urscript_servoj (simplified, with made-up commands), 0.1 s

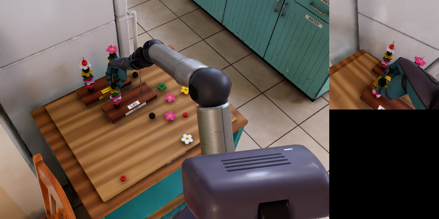R joints 18 37 9 79 45 44 -48, 666 5 182, -6 37 -93, 97 25 4, 13, tips 15 27 125, 15 65 126, 7 45 62, -10 42 56, -22 41 51. Torso joints 664. Base. Camera -91 335 1141, 47 -35 -81, -58 -82 2
servoj([0.3196, 0.6476, 0.1493, 1.3866, 0.7768, 0.7600, -0.8389])
rq_move(220)
set_thumb([0.015, 0.027, 0.125])
set_index([0.015, 0.065, 0.126])
set_middle([0.007, 0.045, 0.062])
set_ring([-0.010, 0.042, 0.056])
set_little([-0.022, 0.041, 0.051])
set_torso([0.664])
set_base([0.000, 0.000, 0.0000])

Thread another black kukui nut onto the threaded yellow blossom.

servoj([0.3296, 0.6449, 0.1375, 1.3511, 0.7626, 0.8020, -0.8212])
rq_move(173)
set_thumb([0.015, 0.012, 0.125])
set_index([0.015, 0.081, 0.126])
set_middle([0.007, 0.044, 0.067])
set_ring([-0.010, 0.042, 0.059])
set_little([-0.022, 0.040, 0.053])
